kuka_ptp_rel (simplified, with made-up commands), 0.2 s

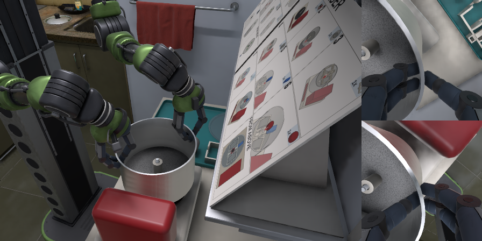R joints 10 -13 122 34 -86 126, 413 -220 1049, 0 1 -100, -67 -74 0, 0, tips 0 -6 144, 12 6 146, -12 7 146. L joints -38 20 83 -40 -91 -96, 554 -59 1048, 10 -9 -99, 67 74 0, 0, tips 0 8 144, 12 -8 146, -12 -8 146. Torso joints 828. Base. Camera 729 -591 1556, -28 72 -63, 93 36 0

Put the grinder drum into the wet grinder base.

R: PTP_REL {A1 0.02, A2 -0.15, A3 -0.51, A4 0.03, A5 0.54, A6 -0.38}
L: PTP_REL {A1 -0.02, A2 -0.02, A3 -0.73, A4 0.01, A5 0.57, A6 0.49}
SET_torso({t1 -2.1})
